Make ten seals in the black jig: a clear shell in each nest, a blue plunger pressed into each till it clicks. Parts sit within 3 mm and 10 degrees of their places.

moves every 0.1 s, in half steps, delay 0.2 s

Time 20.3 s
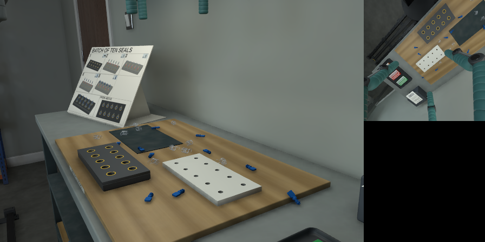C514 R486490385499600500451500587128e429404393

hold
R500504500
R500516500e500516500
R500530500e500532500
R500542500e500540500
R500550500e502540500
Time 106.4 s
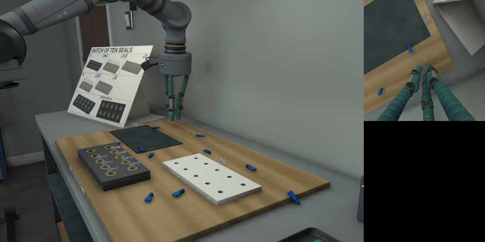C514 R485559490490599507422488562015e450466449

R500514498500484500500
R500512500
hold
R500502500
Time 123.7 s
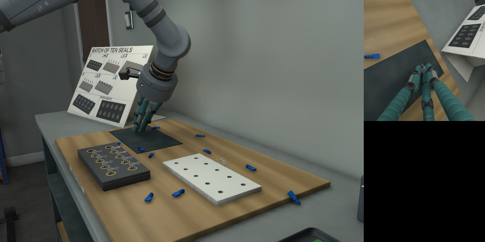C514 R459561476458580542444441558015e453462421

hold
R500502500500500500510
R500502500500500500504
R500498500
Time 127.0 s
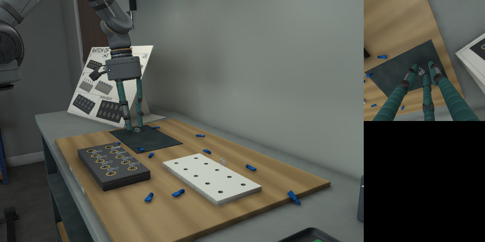C514 R454561479508599492428512569032e427448446

R500502500
R500500500500500500493
hold
hold
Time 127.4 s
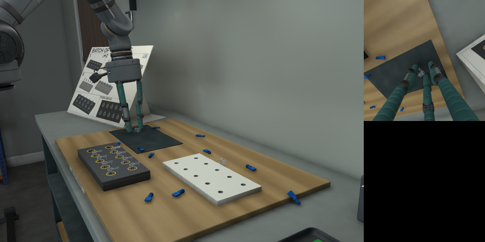C514 R454562479508599492428512569032e427449447

hold
hold
hold
R500486500
R500472500
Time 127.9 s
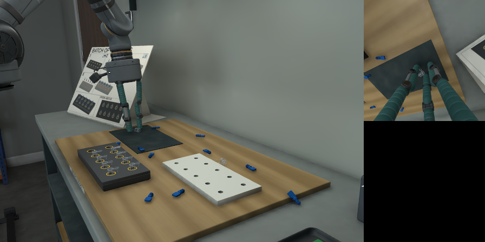C514 R454562479508599491428512569027e427449447

R500468500500498500500
R500468498498494500500
R498470494494480500500
R497474488488462499500
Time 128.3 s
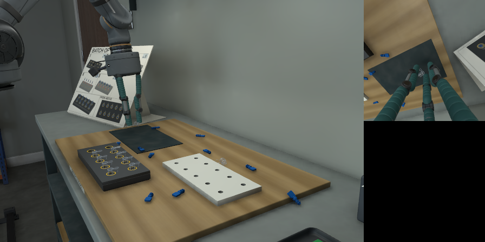C514 R454556478508599491427512567027e425446444

R495484476480438497500
R494492466470418498500
R491496454458412498500
R491496446450412497500
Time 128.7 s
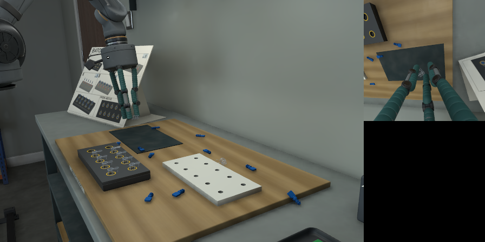C514 R453552474515597482406520527027e421443445

R491496444446414499500
R489496443440416506500
R491496440434420510500
R491496442431426514500
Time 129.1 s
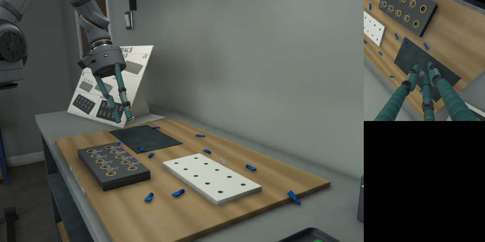C514 R451550461533586461412514456027e415443451

R491498440427430518500
R491498440425436522500
R491498440421440527500
R491498440418446531500
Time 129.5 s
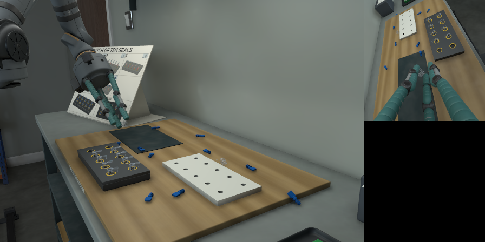C514 R449550449549566443448469420027e409449463

R491498442416452535500
R491498448418458539500e477564559
R494498460428464542500
R496500470440474540500
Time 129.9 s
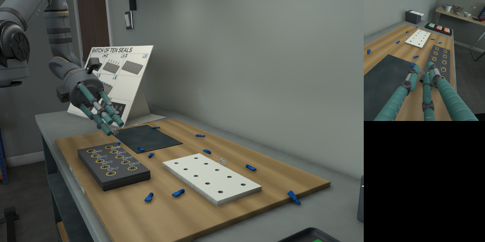C514 R448549436560540431492417445027e403461478

R497508482460484528500
R498516492479492515500
R500518496492496506500
R500516498
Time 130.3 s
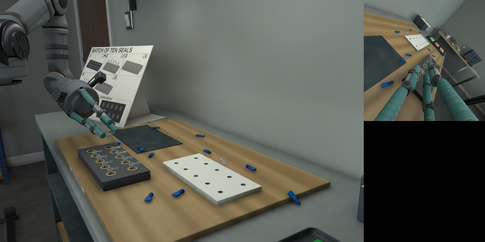C514 R447550432563529428517404476027e401470485

R500508500
hold
hold
hold
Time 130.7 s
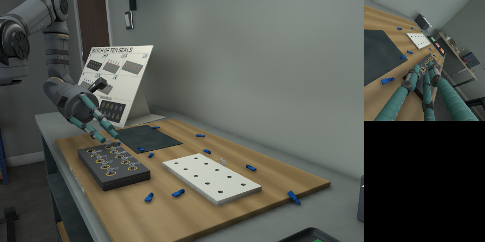C514 R447552432563529428518404477027e401472486

R500502500
R500506502
R500508500
R500508500
R502506498
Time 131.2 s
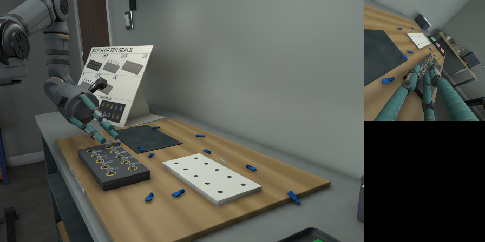C514 R447553432563529428518404477027e401473486

R502504498498502500500
R500504500494502496500
R498506502488500493500
R496506504485498491500
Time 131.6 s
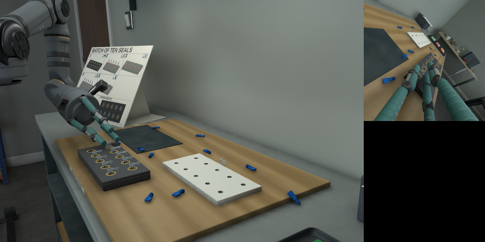C514 R447554431562528427517404478027e402475487

hold
R500500500498500498500
hold
hold
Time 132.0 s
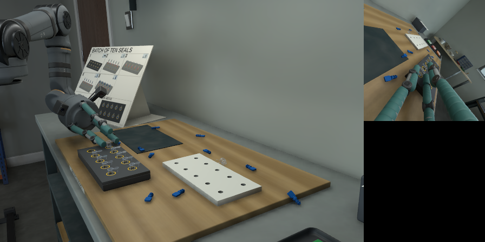C514 R447555432564519426513402485025e400482491

hold
hold
hold
hold
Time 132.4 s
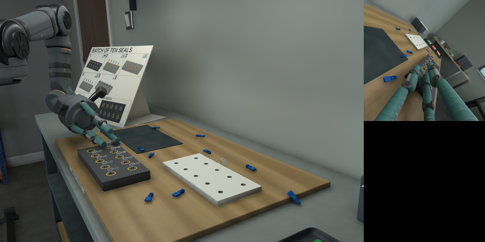C514 R447555432564519426513402485025e400482491

R500500500500500500506
hold
hold
hold
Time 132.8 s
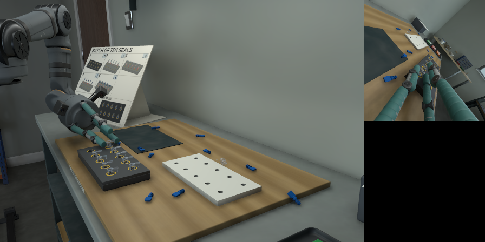C514 R447555432564519426513402485029e400482491

hold
R500492500
R500478500
R500468500502500500500
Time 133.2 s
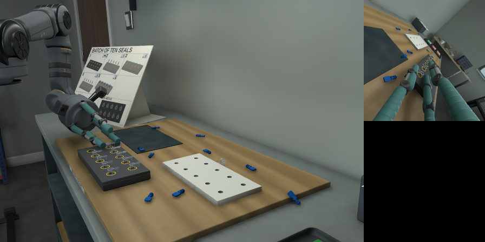C514 R447555432564519426513402485031e400481491

R500468500506502498513
R500476500519506491500
R500486500543512481500
R500494498561518480500
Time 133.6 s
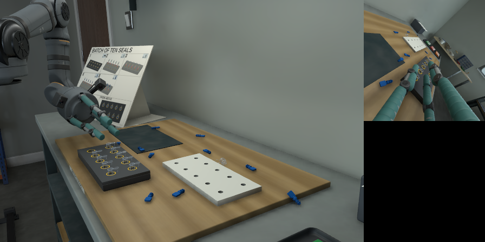C514 R447549432564522426511403481034e401472487

R500498496569524486500
R500500496572528492500
R502500498570532496500
R502500498568536500500
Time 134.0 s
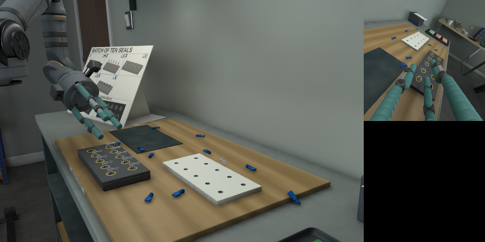C514 R447548432557548433494422438044e405451467

R502500498564540502500e529440350
R502502496562544506500
R502502494559548511500
R502502496555550515500
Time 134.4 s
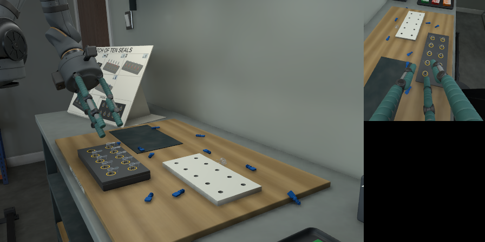C514 R447548431540578453472462412044e411436436

R504504498553552517500
R504504496551558519500
R504504494545564521500
R504504498535558520500
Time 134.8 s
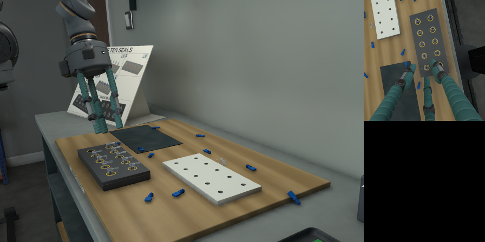C514 R447549430516596479440493420044e415431413

R504508500523544515500
R500510500510526507500
R498510500
R498508500
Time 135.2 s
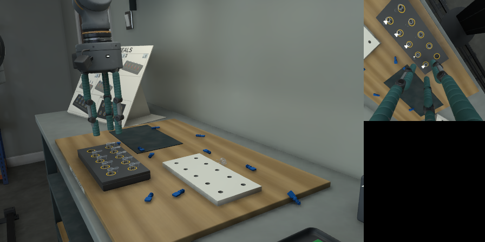C514 R448550430500600498414499449045e419431406

R500504500500500500500
hold
hold
R500500500500502500500
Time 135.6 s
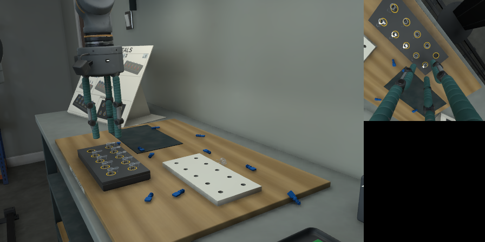C514 R448551430500600499413499451044e419432406

R504500498500512500500
R512500495500530500500
R524502493502556498500
R537502488502578498500
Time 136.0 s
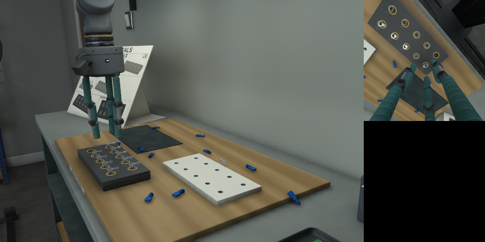C514 R449551429500600499408499461044e420432406

R555500483502592498500
R569500478502598496500
R575502476502600496500
R579502473504600496500
